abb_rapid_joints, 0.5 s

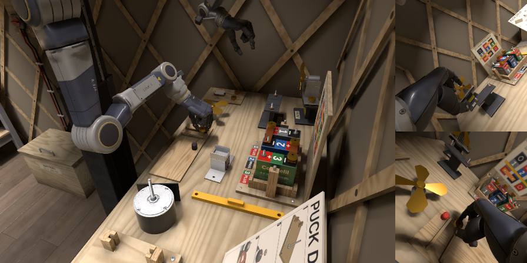R joints 14 12 -97 94 -24 -81 74, 277 93 46, 1 0 -100, 98 21 1, 9, tips 16 30 124, 15 63 125, 7 44 65, -10 41 57, -21 40 52. L joints 20 99 131 116 -59 -115 -164, 364 347 260, 48 -21 -85, -78 35 -52, 31, tips 15 -15 125, 15 -78 125, 6 -43 74, -10 -41 66, -22 -39 59. Torso joints 711. Base. Camera 579 -625 574, -34 75 -57, 92 38 -5
T_ROB_R: MoveAbsJ [14.1,12.1,-97.3,94.3,-23.7,-80.9,73.9], vmax, fine, tool0;
T_ROB_R: g_MoveTo 8.7;
T_ROB_R: Set_thumb [15.5,29.7,124.0];
T_ROB_R: Set_index [15.3,62.7,125.0];
T_ROB_R: Set_middle [6.9,44.1,64.7];
T_ROB_R: Set_ring [-9.6,40.5,57.5];
T_ROB_R: Set_little [-21.3,40.2,52.1];
T_ROB_L: MoveAbsJ [20.2,98.8,130.9,115.7,-58.9,-115.4,-163.8], vmax, fine, tool0;
T_ROB_L: g_MoveTo 30.6;
T_ROB_L: Set_thumb [15.2,-15.1,124.6];
T_ROB_L: Set_index [15.0,-78.2,125.5];
T_ROB_L: Set_middle [6.1,-43.3,74.2];
T_ROB_L: Set_ring [-9.8,-40.6,65.7];
T_ROB_L: Set_little [-21.6,-38.7,59.4];
Set_torso [711.1];
Set_base [0.0,0.0,0.0];

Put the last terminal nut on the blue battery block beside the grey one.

T_ROB_R: MoveAbsJ [29.7,32.5,-99.9,101.1,4.3,-67.5,49.4], vmax, fine, tool0;
T_ROB_R: g_MoveTo 0.0;
T_ROB_R: Set_thumb [17.3,51.3,116.3];
T_ROB_R: Set_index [18.6,42.2,117.3];
T_ROB_R: Set_middle [6.9,45.1,62.7];
T_ROB_R: Set_ring [-10.6,43.2,55.6];
T_ROB_R: Set_little [-21.3,41.2,51.1];
T_ROB_L: MoveAbsJ [20.2,98.9,130.8,115.8,-59.0,-115.5,-163.8], vmax, fine, tool0;
T_ROB_L: g_MoveTo 30.3;
T_ROB_L: Set_thumb [15.1,-14.6,124.6];
T_ROB_L: Set_index [15.0,-78.0,125.5];
T_ROB_L: Set_middle [6.1,-43.8,73.6];
T_ROB_L: Set_ring [-9.9,-40.7,64.9];
T_ROB_L: Set_little [-21.3,-38.8,58.6];
Set_base [0.1,0.1,0.0];
